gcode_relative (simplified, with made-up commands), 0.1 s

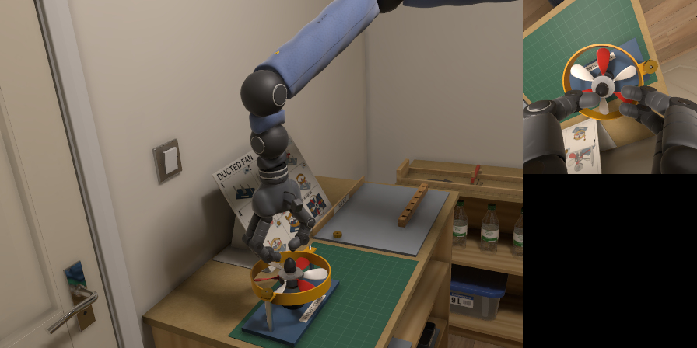R 763 -56 154, -2 -3 -100, 59 80 -3, 31, tips 0 -27 159, 15 26 160, -15 26 161. Base. Camera 359 820 705, 42 -84 -35, -91 -41 -10

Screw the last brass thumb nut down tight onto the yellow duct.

G91 G1 X-0.1 Y-18.4 Z-3.0 A0.3 B0.1 C8.4 S30.3
